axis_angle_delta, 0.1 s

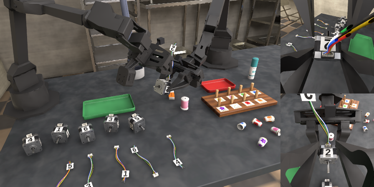R 366 -21 170, -18 64 -75, 96 29 1, 32. L 368 -23 115, 22 -86 -46, -97 -25 1, 42. Camera 865 -287 419, -82 29 -50, 37 93 -6

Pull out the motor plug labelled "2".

right position: -0.3 0.9 -1.3; rotation: 0.37 0.60 -0.71 1.4; gripper: 2.8
left position: 0.0 0.0 0.0; gripper: 3.7
